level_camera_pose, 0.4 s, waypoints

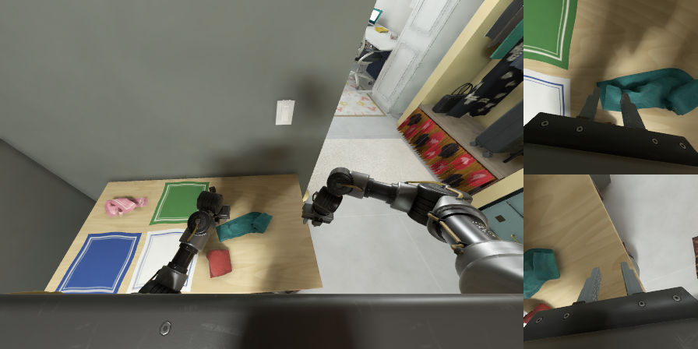R 211 729 303, -7 100 2, 98 7 -21, 36. L -191 752 332, -5 99 15, 100 5 0, 36. Base. Head 0 52. Camera 1632, 0 79 61, 100 0 0
R553682326493600502598507479036 L452688333495599515600505500036 B500500500 E500500

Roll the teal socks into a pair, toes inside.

L484695335495598517596510472036
